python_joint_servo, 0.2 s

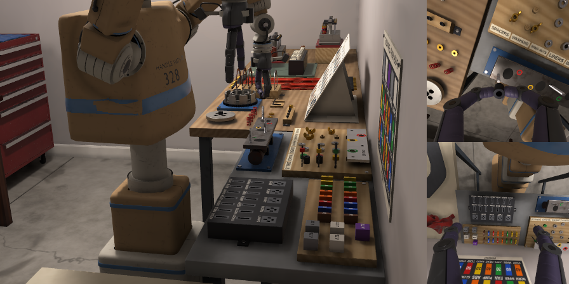R joints 157 19 -112 115 -62 56 99, 279 -154 1175, 0 0 -100, 0 100 0, 126, tips 0 -74 146, 0 74 147. L joints 136 -16 127 137 45 15 -88, 265 384 983, 0 0 -100, 42 -91 0, 11, tips 0 16 130, 0 -12 131. Torso joints 512. Base. Camera 500 -1339 1403, -22 93 -31, 98 22 -3
right.servo_j([2.736, 0.325, -1.962, 2.012, -1.076, 0.977, 1.721])
right.gripper.move(0.126)
right.move_thumb(0.000, -0.074, 0.146)
right.move_index(0.000, 0.074, 0.147)
left.servo_j([2.371, -0.277, 2.220, 2.391, 0.785, 0.258, -1.531])
left.gripper.move(0.011)
left.move_thumb(0.000, 0.016, 0.130)
left.move_index(0.000, -0.012, 0.131)
torso.move(0.512)
base.move(0.000, 0.000, 0.000)

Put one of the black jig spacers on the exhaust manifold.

right.servo_j([2.736, 0.326, -1.961, 2.014, -1.076, 0.977, 1.722])
left.servo_j([2.358, -0.272, 2.224, 2.389, 0.783, 0.246, -1.531])
left.gripper.move(0.000)
left.move_thumb(0.000, 0.010, 0.126)
left.move_index(0.000, 0.000, 0.125)
